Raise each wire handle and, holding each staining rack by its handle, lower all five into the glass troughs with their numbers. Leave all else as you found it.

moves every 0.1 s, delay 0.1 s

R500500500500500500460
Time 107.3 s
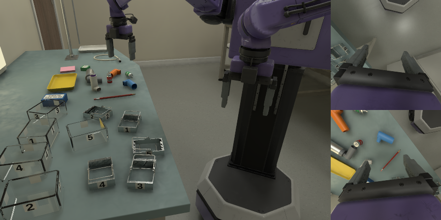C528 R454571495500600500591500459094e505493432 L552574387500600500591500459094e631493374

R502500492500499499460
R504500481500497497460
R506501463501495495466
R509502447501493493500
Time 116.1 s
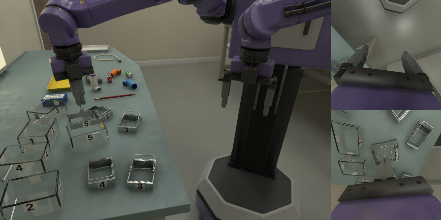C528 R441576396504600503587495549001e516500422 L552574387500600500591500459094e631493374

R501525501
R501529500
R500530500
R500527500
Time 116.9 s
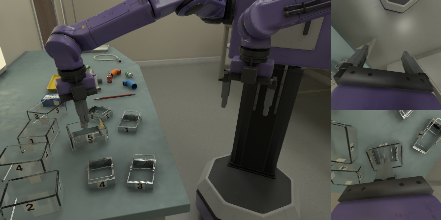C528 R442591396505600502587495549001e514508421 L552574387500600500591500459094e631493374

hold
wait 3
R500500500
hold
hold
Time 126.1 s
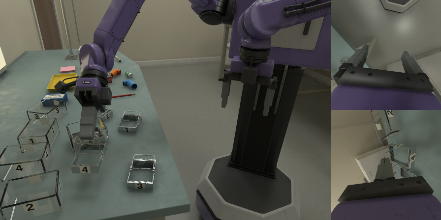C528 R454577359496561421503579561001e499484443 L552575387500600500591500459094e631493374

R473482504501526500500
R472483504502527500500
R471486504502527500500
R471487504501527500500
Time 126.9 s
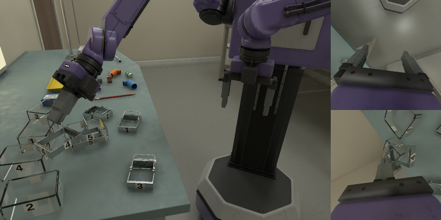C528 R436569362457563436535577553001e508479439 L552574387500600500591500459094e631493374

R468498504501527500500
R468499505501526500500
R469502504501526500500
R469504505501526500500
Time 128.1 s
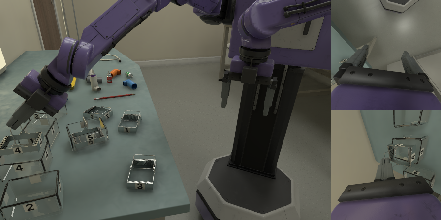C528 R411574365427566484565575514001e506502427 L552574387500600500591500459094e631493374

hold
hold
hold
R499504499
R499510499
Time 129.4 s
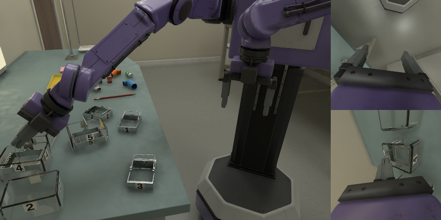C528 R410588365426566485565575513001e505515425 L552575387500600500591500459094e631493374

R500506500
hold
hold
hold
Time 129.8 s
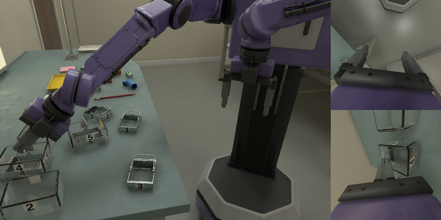C528 R410590365426566485564575513001e505516425 L552574387500600500591500459094e631493374

R500501501500500500519
hold
hold
hold
R503497500
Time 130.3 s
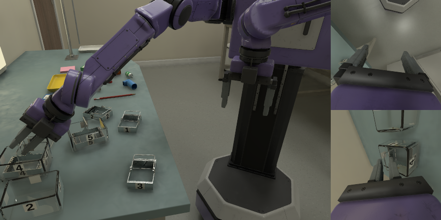C528 R410591365426566485564575513020e505516425 L552575387500600500591500459094e631493374

R508493501
R514487504500501498500
R521481510501504494500
R525478520502509490500
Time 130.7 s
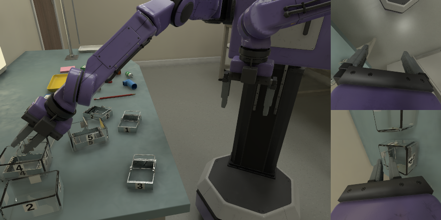C528 R413588366427566485565575513020e507510424 L552575387500600500591500459094e631493374

R529478531503513486500
R530481541503515484500
R531485547504516483500
R531489551505517483500
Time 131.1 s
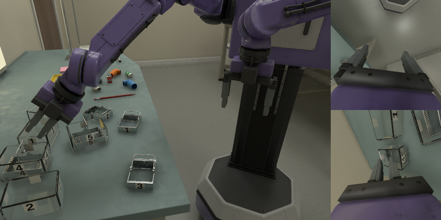C528 R421582375435576496576565505020e509495428 L552575387500600500591500459094e631493374

R532493553506518483500
R531498554507519484500
R531502554507520484500
R530506554508520485500
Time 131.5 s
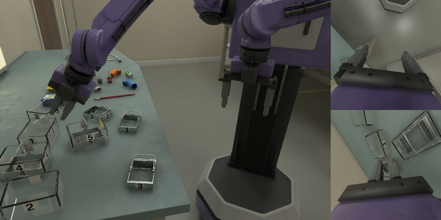C528 R430580392450586512586551493020e509485434 L552574387500600500591500459094e631493374

R530509554508520486500
R529512554509520487500
R529515553510520488500
R528519551511520488500
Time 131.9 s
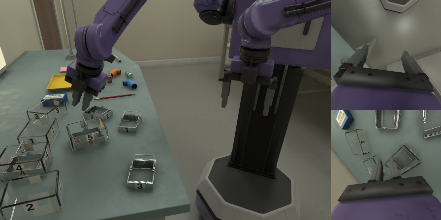C528 R440582409467590528589540478020e508482437 L552574387500600500591500459094e631493374

R528523550512520489500
R524525545512518490500
R518523536510515492500
R511518524507510495500
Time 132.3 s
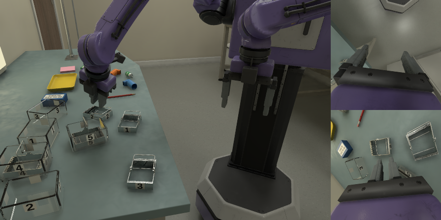C528 R448589424484588544587533464020e506485437 L552574387500600500591500459094e631493374

R506510513504506497500
hold
hold
hold
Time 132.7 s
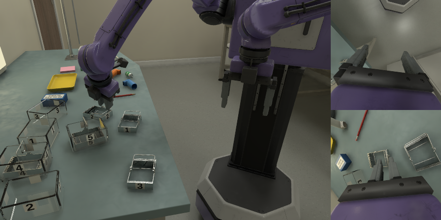C528 R450593428491587549586532460020e504487436 L552574387500600500591500459094e631493374

hold
R500506502
R500512504
R500518507
R499519509
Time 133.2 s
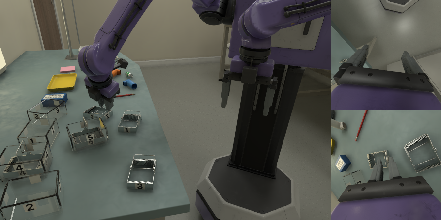C528 R450595429491587549586532459020e504488436 L552574387500600500591500459094e631493374

R499517509
R499512507
R499507504
R500503502
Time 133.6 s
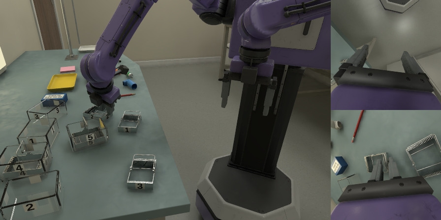C528 R449600432491587549586532459020e502491435 L552574387500600500591500459094e631493374

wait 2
R500500500
hold
R500500500500500500480
hold
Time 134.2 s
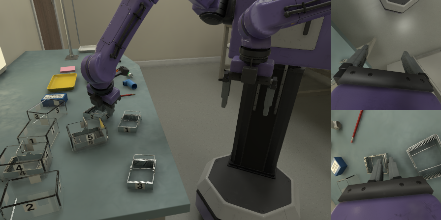C528 R449601432491587549586532459020e502491435 L552574387500600500591500459094e631493374

hold
hold
R500499500
R499495501
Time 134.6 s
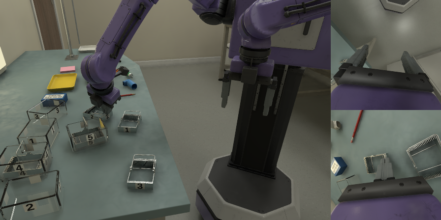C528 R449601432491587549586532459001e502491435 L552574387500600500591500459094e631493374

R498490501
R496486502497500495500
R496485502495500489500
R495487503492500483500
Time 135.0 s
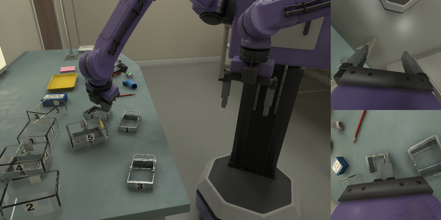C528 R448597432495588547587527459001e500489438 L552574387500600500591500459094e631493374

R495490502490500479500
R494491503489500477500
R494492502489500477500
R494493503489500477500
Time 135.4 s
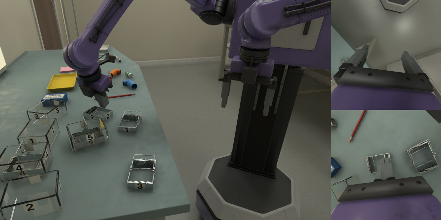C528 R447594433516591537590502457001e491490449 L552574387500600500591500459094e631493374

R494494503489500477500
R494494504488500476500
R493494504488500476500
R493493504488500476500
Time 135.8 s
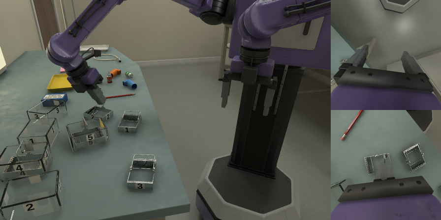C528 R445592434539588526587473459001e482498458 L552574387500600500591500459094e631493374

R492491504489500478500
R493487505491500481500
R494485504493500486500
R497487503496500491500
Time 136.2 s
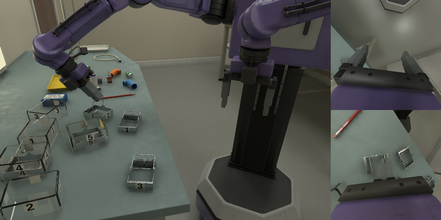C528 R443589435558580517579451463001e477509462 L552574387500600500591500459094e631493374

hold
R500497501499500498500
R500499500
hold
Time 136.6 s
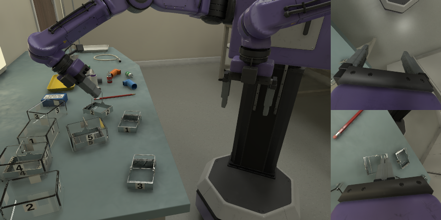C528 R442587435561577516577447464001e477511462 L552574387500600500591500459094e631493374

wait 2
R501499500
R501499499
hold
R501499499
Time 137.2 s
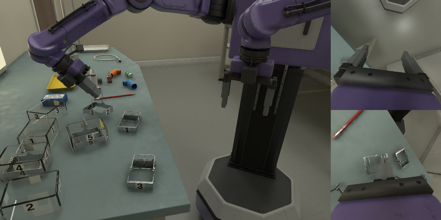C528 R442587435561577516577447464001e477511462 L552574387500600500591500459094e631493374

hold
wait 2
R500493499500504500500
R500486498500509500500
R500476493499515499500
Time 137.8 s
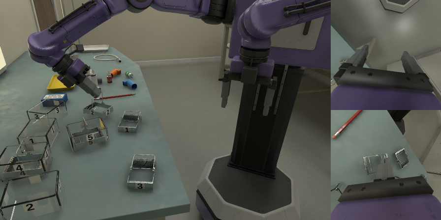C528 R442586435562577514576447462001e477509463 L552575387500600500591500459094e631493374

R499470486499520499500
R498468479499524499500
R497470472499526499500
R497473467499526499500
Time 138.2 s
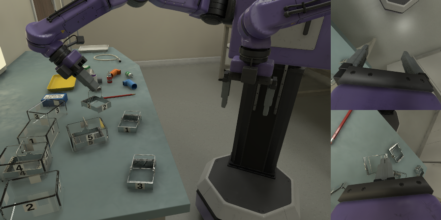C528 R442577430564577500566446448001e477505467 L552574387500600500591500459094e631493374

R497476464499526499500
R496479461499526499500
R496482460499526499500
R495485459498526499500
